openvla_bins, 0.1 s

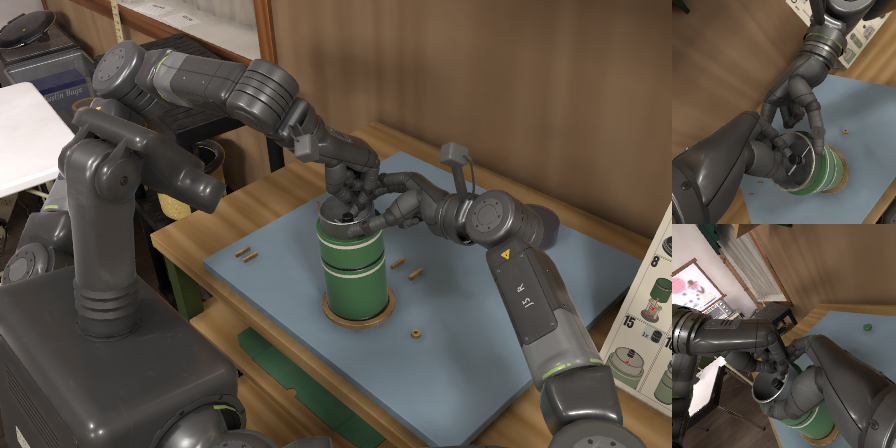R 35 -19 954, -89 27 37, 16 -58 80, 68, tips 16 2 124, 23 86 125, 7 85 125, -10 43 56, -22 42 51. L 26 -20 969, 7 80 59, -93 27 -26, 0, tips 9 -55 115, 18 -44 121, 7 -45 62, -10 -43 56, -22 -42 51. Base. Camera 745, -6 -81 -59

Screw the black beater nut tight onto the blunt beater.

128 128 128 128 128 128 142 129 129 128 128 129 128 128 129 129 128 128 128 128 128 128 128 128 128 128 128 128 0 128 127 128 128 128 128 128 128 128 128 128 128 128 128 128 128 128 128
